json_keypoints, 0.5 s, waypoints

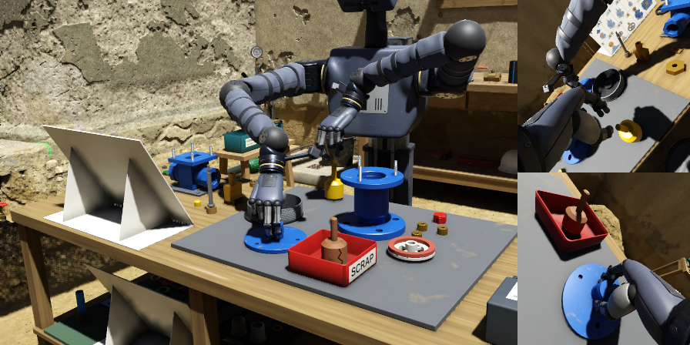R 684 -43 39, 1 1 -100, 95 30 1, 30, tips 14 24 124, 23 69 125, 5 70 125, -10 43 56, -22 42 51. L 360 -28 149, 0 0 -100, -88 47 0, 25, tips 15 -27 124, 23 -67 126, 6 -67 125, -10 -40 66, -22 -39 60. Camera 1776 532 536, -84 -47 -27, -48 88 -5
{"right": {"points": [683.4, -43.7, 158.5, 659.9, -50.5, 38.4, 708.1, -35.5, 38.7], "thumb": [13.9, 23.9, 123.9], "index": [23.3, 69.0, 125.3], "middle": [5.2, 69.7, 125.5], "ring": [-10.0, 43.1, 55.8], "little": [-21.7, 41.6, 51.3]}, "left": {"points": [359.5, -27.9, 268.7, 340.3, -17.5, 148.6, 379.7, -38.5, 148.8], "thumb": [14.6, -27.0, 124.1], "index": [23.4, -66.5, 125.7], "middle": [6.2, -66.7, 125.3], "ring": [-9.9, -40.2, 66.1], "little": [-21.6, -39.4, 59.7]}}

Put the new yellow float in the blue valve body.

{"right": {"points": [683.5, -43.6, 158.3, 667.0, -48.3, 38.2, 700.8, -37.8, 38.4], "thumb": [17.8, 63.8, 106.1], "index": [21.1, 48.6, 118.1], "middle": [5.2, 47.9, 116.0], "ring": [-10.2, 43.4, 55.6], "little": [-21.3, 41.5, 51.3]}, "left": {"points": [339.9, -27.2, 268.0, 320.4, -16.5, 148.0, 359.5, -37.3, 148.0], "thumb": [14.6, -26.9, 124.1], "ring": [-9.9, -40.1, 66.1], "little": [-21.4, -39.4, 59.8]}}
